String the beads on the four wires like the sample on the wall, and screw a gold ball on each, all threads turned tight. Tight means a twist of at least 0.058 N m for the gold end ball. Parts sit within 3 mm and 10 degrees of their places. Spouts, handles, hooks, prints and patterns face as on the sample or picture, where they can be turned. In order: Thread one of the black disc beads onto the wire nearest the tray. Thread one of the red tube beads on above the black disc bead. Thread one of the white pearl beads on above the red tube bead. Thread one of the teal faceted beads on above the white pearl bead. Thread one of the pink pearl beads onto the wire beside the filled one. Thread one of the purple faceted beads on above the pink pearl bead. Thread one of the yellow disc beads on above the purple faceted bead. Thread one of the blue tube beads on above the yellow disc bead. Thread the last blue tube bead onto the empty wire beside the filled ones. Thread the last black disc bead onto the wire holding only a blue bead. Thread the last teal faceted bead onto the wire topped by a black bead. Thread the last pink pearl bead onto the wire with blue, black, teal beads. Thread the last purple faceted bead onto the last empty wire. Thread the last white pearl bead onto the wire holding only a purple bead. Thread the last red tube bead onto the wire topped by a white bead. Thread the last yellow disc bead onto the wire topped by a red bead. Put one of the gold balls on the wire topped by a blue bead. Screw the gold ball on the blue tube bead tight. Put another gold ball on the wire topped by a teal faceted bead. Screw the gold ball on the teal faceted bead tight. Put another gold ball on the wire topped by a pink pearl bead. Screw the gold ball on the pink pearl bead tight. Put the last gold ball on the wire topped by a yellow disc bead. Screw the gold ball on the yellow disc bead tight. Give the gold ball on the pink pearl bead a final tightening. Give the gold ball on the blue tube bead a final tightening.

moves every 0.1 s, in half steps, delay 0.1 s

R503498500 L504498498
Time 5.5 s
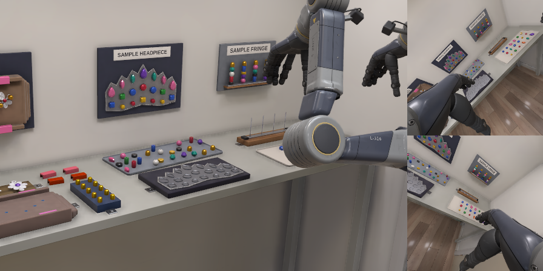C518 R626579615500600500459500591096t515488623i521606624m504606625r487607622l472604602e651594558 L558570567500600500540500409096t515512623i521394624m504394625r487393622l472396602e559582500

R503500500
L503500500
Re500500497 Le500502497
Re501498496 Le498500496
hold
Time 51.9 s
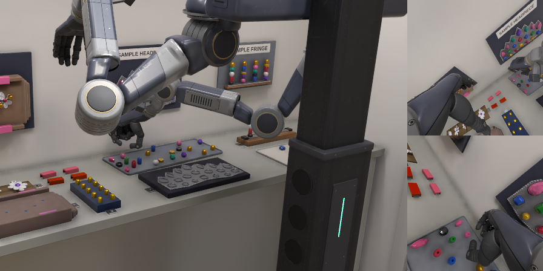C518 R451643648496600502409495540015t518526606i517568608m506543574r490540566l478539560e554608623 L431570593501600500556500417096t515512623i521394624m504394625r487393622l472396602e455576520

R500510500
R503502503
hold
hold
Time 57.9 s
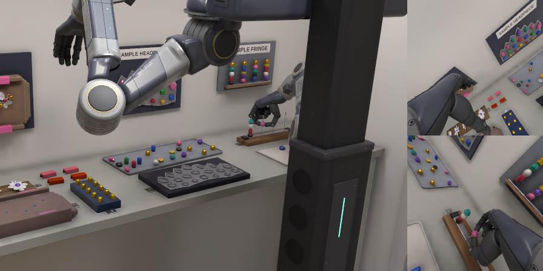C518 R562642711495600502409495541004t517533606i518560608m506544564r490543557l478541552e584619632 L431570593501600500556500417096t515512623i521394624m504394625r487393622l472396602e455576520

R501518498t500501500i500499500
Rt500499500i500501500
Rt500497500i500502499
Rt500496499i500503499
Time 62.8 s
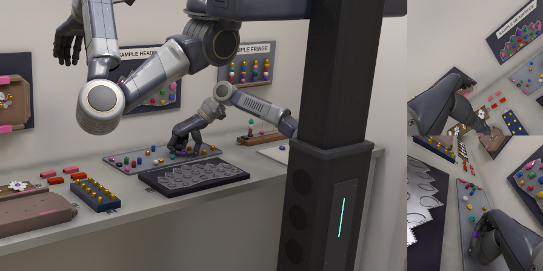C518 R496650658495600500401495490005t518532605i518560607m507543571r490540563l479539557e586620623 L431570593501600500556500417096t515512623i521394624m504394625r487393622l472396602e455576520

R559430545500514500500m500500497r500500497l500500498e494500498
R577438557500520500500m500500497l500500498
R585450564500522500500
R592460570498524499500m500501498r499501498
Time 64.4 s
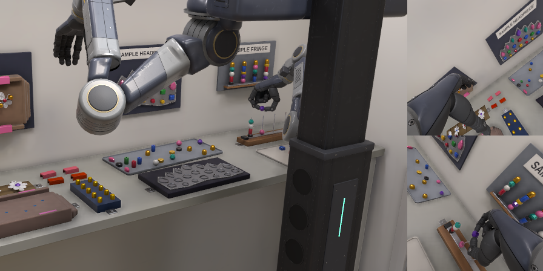C518 R561626710495600502413494549005t518532606i518560608m507544564r490542557l478541553e580617637 L431570593501600500556500417096t515512623i521394624m504394625r487393622l472396602e455576520

hold
hold
hold
hold
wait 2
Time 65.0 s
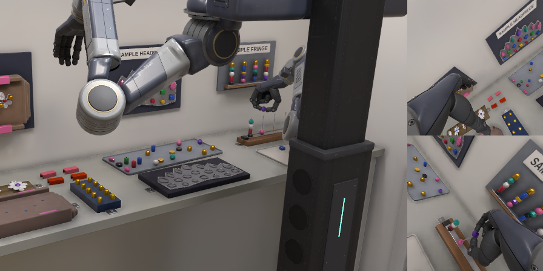C518 R562626711495600502413495549005t518532606i518560608m507544564r490542557l478541553e580617637 L431570593501600500556500417096t515512623i521394624m504394625r487393622l472396602e455576520

R501500498
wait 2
R503510497500502500500
R505520497
R505524497
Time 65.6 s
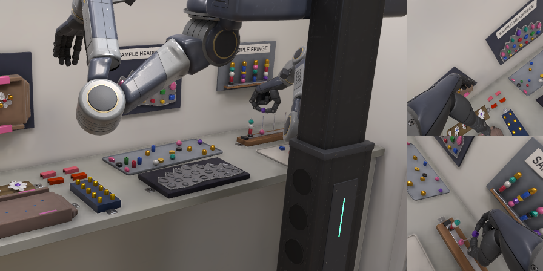C518 R562628711496600502414495550005t518532606i518560608m507544564r490542557l478541553e581618636 L431570593501600500556500417096t515512623i521394624m504394625r487393622l472396602e455576520

R504528498
R503540500
R501550498
R501546498
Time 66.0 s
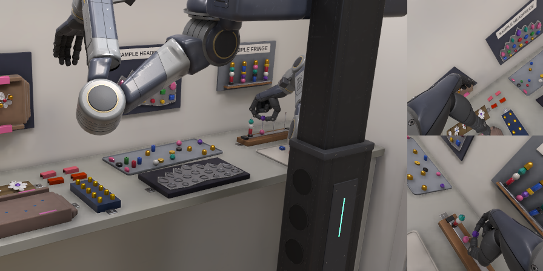C518 R562636711496600502414495550005t518532606i518560608m507544564r490542557l478541553e583619632 L431570593501600500556500417096t515512623i521394624m504394625r487393622l472396602e455576520

R501534498i500497499
R501520498t500501500i500499500
R501508498t500499500i500501500
Rt500497500i500502499
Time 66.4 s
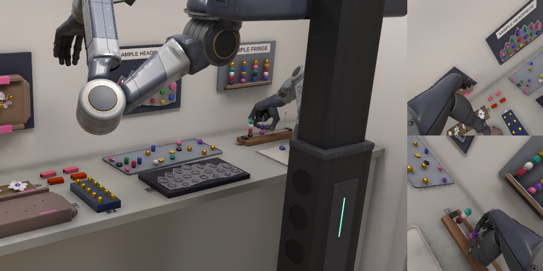C518 R562643711496600502414495550005t518532607i518561608m507544564r490542557l478541553e586620629 L431570593501600500556500417096t515512623i521394624m504394625r487393622l472396602e455576520

Rt500496500i500503499
Rt500495500i500504500
Ri500505500m500499504r500499504l500500502
Ri499504500m500500506
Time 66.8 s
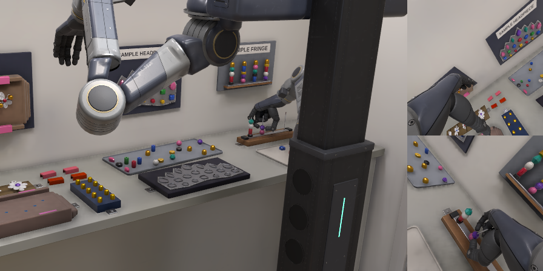C518 R562643711496600502414495550012t518527607i518565608m507544564r490542557l478541553e586620628 L431570593501600500556500417096t515512623i521394624m504394625r487393622l472396602e455576520

R503498500m500500506r500499503l500498505
R503480500m500500506r500500502
R501460498r500500502l501499504
R497444497m500500503
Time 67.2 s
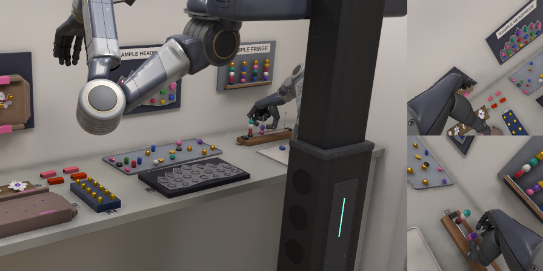C518 R562640711496600503414495550015t518526607i517568607m507544572r490541562l478539557e585620629 L431570593501600500556500417096t515512623i521394624m504394625r487393622l472396602e455576520

R490438494r500500502
R463454476r500500502l500500501
R431478455r500500502
R410494442
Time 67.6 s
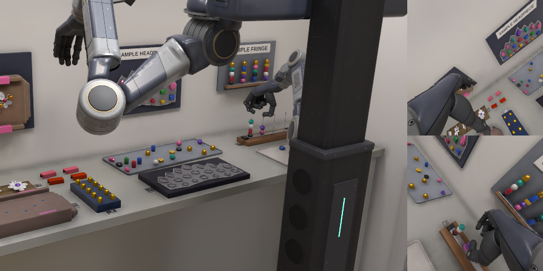C518 R555629707496600503414495550015t518526607i517568607m507544574r490541564l479539559e583619632 L431570593501600500556500417096t515512623i521394624m504394625r487393622l472396602e455576520

R400500436r500499501
R397506436500498503500r500499501
R397510436
R397514436
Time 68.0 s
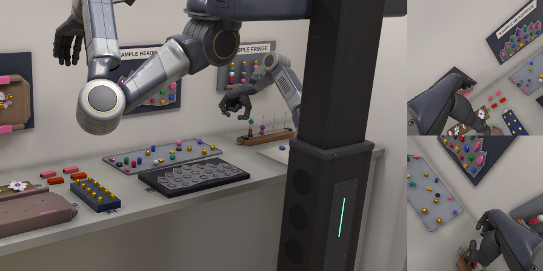C518 R533630693495600503413495550015t518526607i517568608m507544574r490540565l478539559e588620624 L431570593501600500556500417096t515512623i521394624m504394625r487393622l472396602e455576520

R398518435
R400520436
R400522439
R400526439500498500500
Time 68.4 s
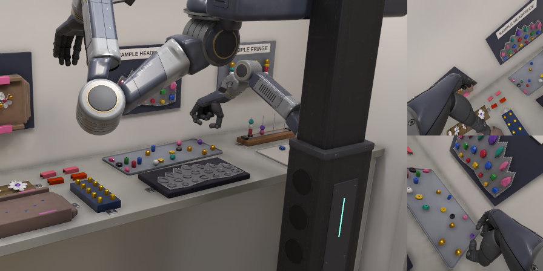C518 R510634678495600503413495549015t518526607i517568608m507544574r490540566l478539559e589621622 L431570593501600500556500417096t515512623i521394624m504394625r487393622l472396602e455576520

R404532440e464494499
R420536448e470496493
R441536461
R467530477
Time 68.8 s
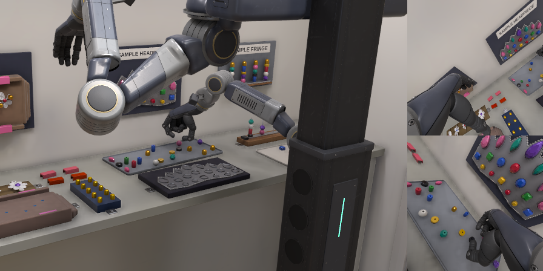C518 R490642666496600502413495549015t518526607i517568608m507544574r490540566l478539559e582620622 L431570593501600500556500417096t515512623i521394624m504394625r487393622l472396602e455576520

R488520490
R500510497
hold
hold
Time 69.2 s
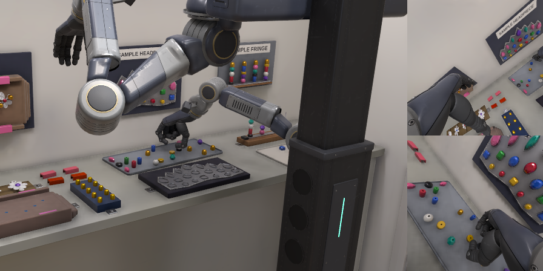C518 R486646664495600503413495549015t518526607i517568608m507544574r490540566l478539559e580619622 L431570593501600500556500417096t515512623i521394624m504394625r487393622l472396602e455576520

hold
hold
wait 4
R503510503
R503522503
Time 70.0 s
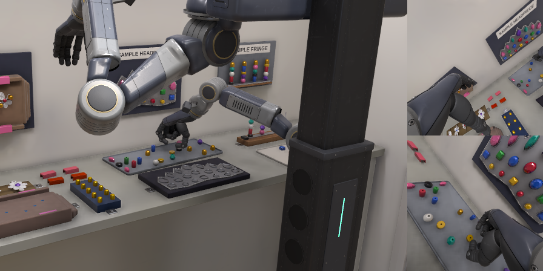C518 R486646664495600503413495549015t518526607i517568608m507544574r490540566l478539559e581619622 L431570593501600500556500417096t515512623i521394624m504394625r487393622l472396602e455576520

R504526501
R503522500t500504500i501496500
R503516500t500505500i501495500
R503508500
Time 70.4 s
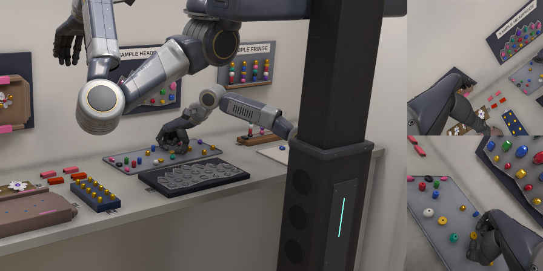C518 R487651664495600502413495549012t518528607i518566608m507544574r490540566l478539559e582620622 L431570593501600500556500417096t515512623i521394624m504394625r487393622l472396602e455576520

Ri500495500
Rt500502500i500495500
Rt500502500i500495500
Rt500503500i500498500
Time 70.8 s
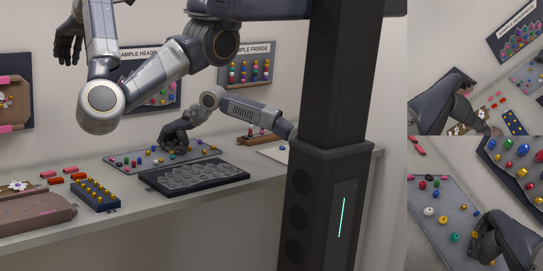C518 R487652664495600503413495549007t517531607i518561608m507544574r490540566l478539559e582620622 L431570593501600500556500417096t515512623i521394624m504394625r487393622l472396602e455576520

Rt500501499i500499499
Rt500503498i500497498m500500497r500500497l501500498
R503498500i501497498
R504480501t501503499i501496499m500500497r500500497l501500497
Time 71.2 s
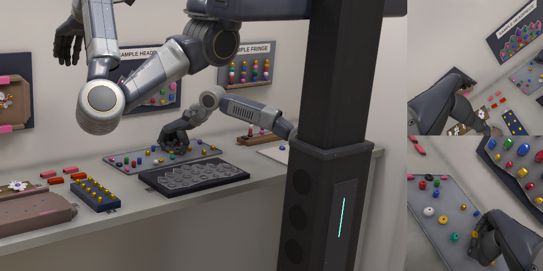C518 R487652664495600502413495549005t517532606i518560607m507544572r490540564l479539559e582620622 L431570593501600500556500417096t515512623i521394624m504394625r487393622l472396602e455576520

R512458505m500500497r500500497l501500497
R537438521t500502499m500500497
R567428538m500500497r500500497l500500498
R588436551
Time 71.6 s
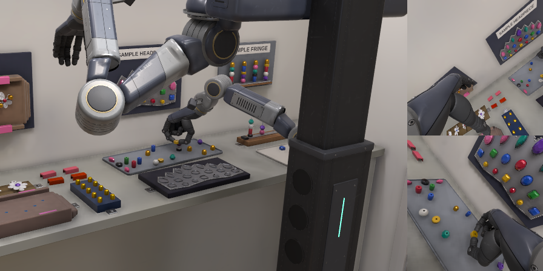C518 R492642668495600503413494549005t518532606i519560608m507544569r490540561l479539555e582620622 L431570593501600500556500417096t515512623i521394624m504394625r487393622l472396602e455576520

R598450557i501495498m500500497r500501498l500501498
R603460561
R603466561
R605474562m500501498r499501499l500501499
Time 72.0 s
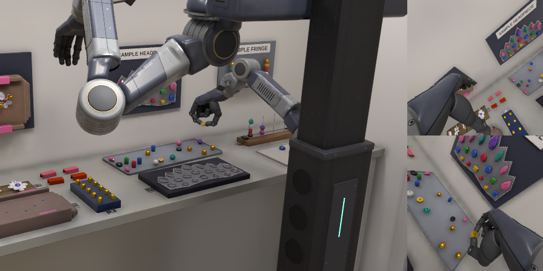C518 R513631681495600503413494549004t518532606i519560608m507544566r490541559l479540553e587620623 L431570593501600500556500417096t515512623i521394624m504394625r487393622l472396602e455576520

R606478564
R606482564
R606484564
R608488565
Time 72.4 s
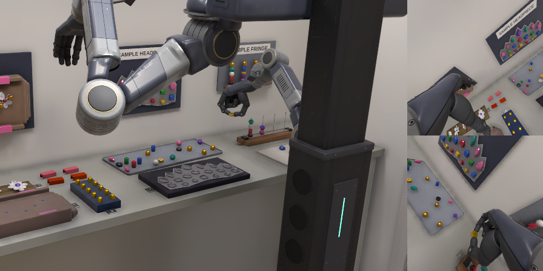C518 R537626695495600503413494549005t518532606i519560608m507545564r490541558l478541553e587620625 L431570593501600500556500417096t515512623i521394624m504394625r487393622l472396602e455576520

R605492562e468488544
R591498553
R572504542
R546506526
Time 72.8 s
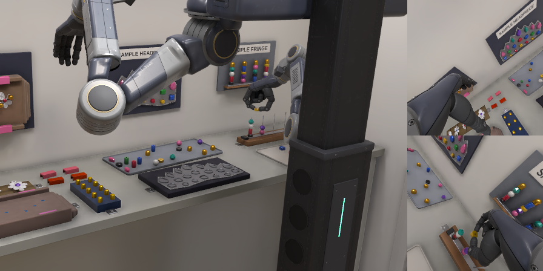C518 R557625708495600502413494549005t518532606i519560608m507545564r490541558l478541553e581618634 L431570593501600500556500417096t515512623i521394624m504394625r487393622l472396602e455576520

R524506512
R510504503
hold
hold
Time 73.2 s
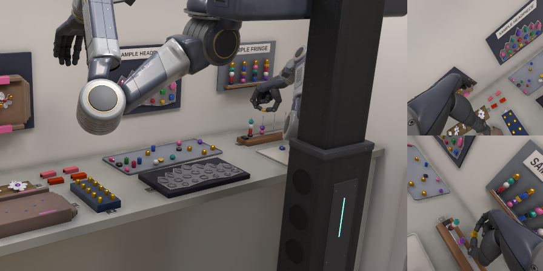C518 R562627711495600502413495549005t518532606i519560608m507545564r490541558l478541553e580617637 L431570593501600500556500417096t515512623i521394624m504394625r487393622l472396602e455576520

hold
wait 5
R503510500
R503520500
R503522500
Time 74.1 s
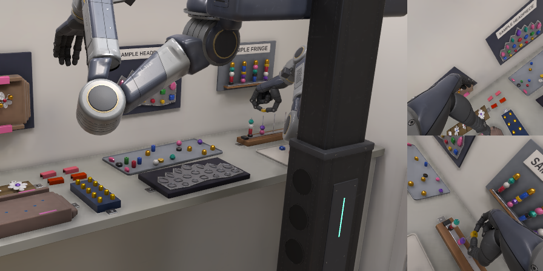C518 R562627711495600503413495549005t518532606i519560608m507545564r490541558l478541553e581618637 L431570593501600500556500417096t515512623i521394624m504394625r487393622l472396602e455576520

R503522500
R503528500
R503534500
R501532498
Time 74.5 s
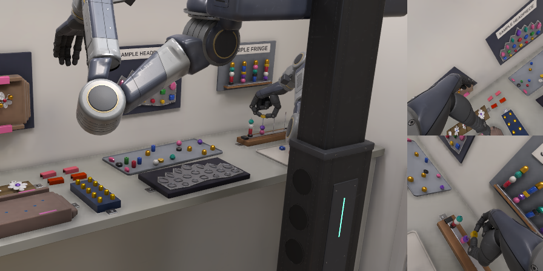C518 R562633711495600502413495549005t518532606i519560608m507545564r490541558l478541553e583618634 L431570593501600500556500417096t515512623i521394624m504394625r487393622l472396602e455576520

R501524498t501501499i500496498r500501499
R501516498t500501500i500499500r500501500
R503506500t500499500i500501500r500499500
Rt499498500i500502500r500499500
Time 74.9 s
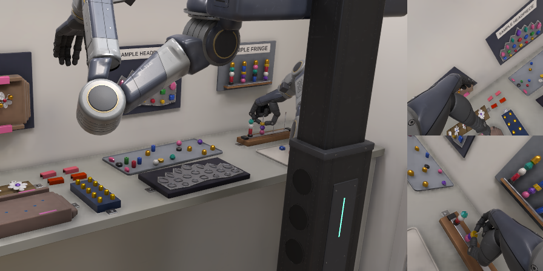C518 R562639711495600502413495549005t518532607i518560608m507545564r490542558l478541553e584619631 L431570593501600500556500417096t515512623i521394624m504394625r487393622l472396602e455576520

Rt500496500i500503499
Rt500495500i500504500
Rt499495501i499506500m500499505r500500502l500498502
Rt500498500m500499507r500498503l501498503
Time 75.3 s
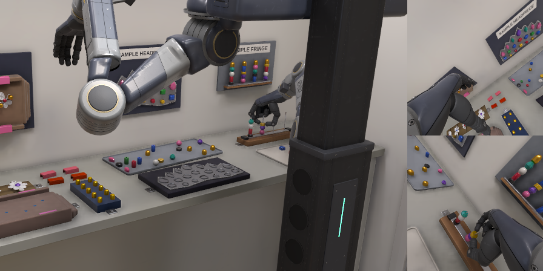C518 R562639711495600502413495549011t518528607i519563608m507545564r490541558l478541552e584619631 L431570593501600500556500417096t515512623i521394624m504394625r487393622l472396602e455576520

Rt500501500i499501500m500499507r500499506l500499505
Rm500500505
Rm500500504l500500503
Rr500500502
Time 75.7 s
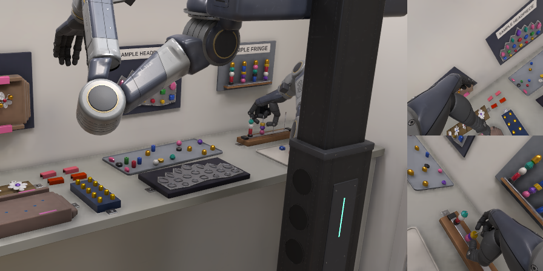C518 R562639711495600502413495549013t518527607i517567608m507544572r490540563l478539557e584619631 L431570593501600500556500417096t515512623i521394624m504394625r487393622l472396602e455576520

R501496498r500500502l501500502
R501482498
R501466498
R491458495499504502500
